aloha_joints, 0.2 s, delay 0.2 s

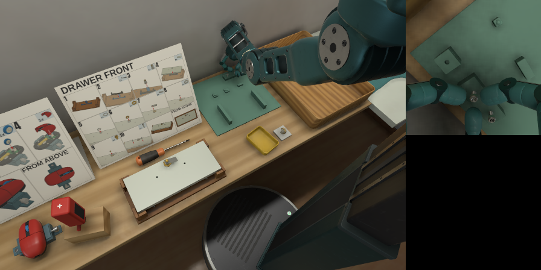R joints 41 36 44 -36 -58 -115, 440 -384 26, 0 1 -100, 3 100 1, 18, tips 0 -18 137, 15 8 137, -15 9 137. Torso joints 720. Base. Camera 103 384 831, 28 -45 -85, -82 -57 3
[0.715, 0.628, 0.762, -0.627, -1.007, -2.014, 0.12, 0.000, -0.018, 0.137, 0.015, 0.008, 0.137, -0.015, 0.009, 0.137, 0.720, 0.000, 0.000, 0.000]

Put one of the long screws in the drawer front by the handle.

[0.715, 0.641, 0.699, -0.648, -0.966, -1.974, 0.12, 0.000, -0.017, 0.137, 0.015, 0.009, 0.136, -0.015, 0.009, 0.137, 0.720, 0.000, 0.000, -0.001]
